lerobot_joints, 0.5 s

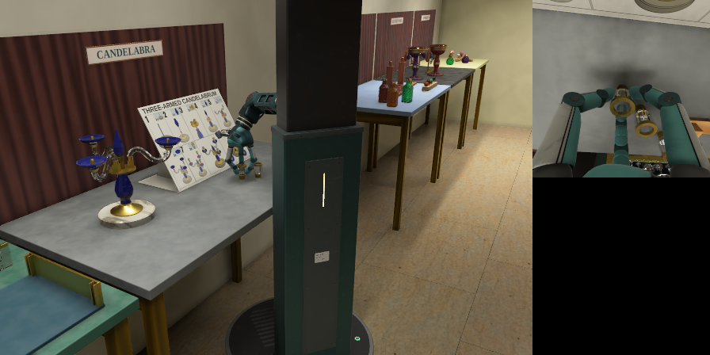R joints -14 -14 95 41 -84 84, 261 120 37, 0 0 -100, 26 -97 0, 25, tips 0 -19 152, 19 11 152, -18 10 152. Torso joints 826. Base. Camera -1264 518 587, 89 -29 -35, -31 -95 -2
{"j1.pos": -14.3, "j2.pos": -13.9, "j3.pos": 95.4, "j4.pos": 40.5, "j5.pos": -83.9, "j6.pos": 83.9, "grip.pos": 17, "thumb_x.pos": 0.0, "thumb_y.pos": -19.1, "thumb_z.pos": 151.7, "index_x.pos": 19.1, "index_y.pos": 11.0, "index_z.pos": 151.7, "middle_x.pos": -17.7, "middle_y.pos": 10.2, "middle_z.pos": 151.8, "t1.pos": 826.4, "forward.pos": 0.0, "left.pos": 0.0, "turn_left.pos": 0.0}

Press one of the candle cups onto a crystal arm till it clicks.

{"j1.pos": -17.2, "j2.pos": -14.5, "j3.pos": 100.8, "j4.pos": 40.3, "j5.pos": -85.7, "j6.pos": 89.3, "grip.pos": 6, "thumb_x.pos": 0.0, "thumb_y.pos": 8.1, "thumb_z.pos": 135.5, "index_x.pos": -14.0, "index_y.pos": -8.0, "index_z.pos": 127.6, "middle_x.pos": 14.5, "middle_y.pos": -8.9, "middle_z.pos": 127.6, "t1.pos": 826.5, "forward.pos": -0.3, "left.pos": 0.0, "turn_left.pos": 0.0}
